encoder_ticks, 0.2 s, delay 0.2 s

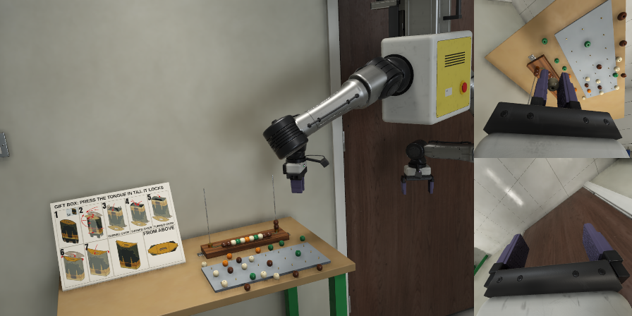R joints -41 4 -5 130 0 -89 58, 140 -220 850, 0 0 -100, 78 62 0, 94. L joints 36 68 -69 128 57 -78 84, 329 315 978, 0 0 -100, -42 91 0, 19. Torso joints 504. Base. Camera -705 1537 1503, 72 -65 -24, -69 -72 -9
1579,2092,1991,3531,2046,1038,2707,94,2458,2827,1262,3503,2694,1158,3007,19,504,0,0,2048

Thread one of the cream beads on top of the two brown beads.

1579,2092,1991,3531,2046,1037,2707,94,2615,2797,1289,3450,2837,1061,2775,15,504,0,0,2048
